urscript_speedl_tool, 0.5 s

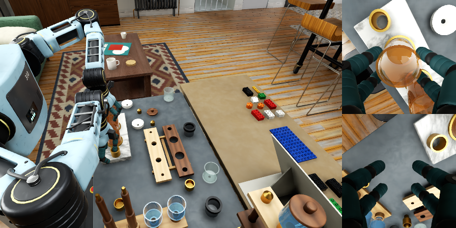R -212 581 445, 0 100 0, 27 0 96, 35, tips 19 -26 131, 19 25 131, -19 26 131, -19 -25 131. L -258 622 689, 4 98 19, 96 2 -27, 43, tips 19 30 130, 19 -29 131, -19 -28 131, -19 29 131. Base. Camera 731, 1 67 75, 100 -2 0

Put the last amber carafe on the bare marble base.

speedl(in_tool([0.000, 0.000, 0.000, 0.00, 0.00, 0.00]), a=5) # right
rq_move(174) # right
set_thumb([0.000, 0.000, 0.000]) # right
set_index([0.000, 0.000, 0.000]) # right
set_middle([0.000, 0.000, 0.000]) # right
set_ring([0.000, 0.000, 0.000]) # right
speedl(in_tool([-0.006, 0.000, 0.021, 0.00, 0.00, 0.00]), a=5) # left
rq_move(192) # left
set_thumb([0.000, 0.000, 0.000]) # left
set_index([0.000, 0.003, -0.002]) # left
set_middle([0.000, 0.000, 0.000]) # left
set_ring([0.000, 0.000, 0.000]) # left
set_base([0.000, 0.000, 0.000])
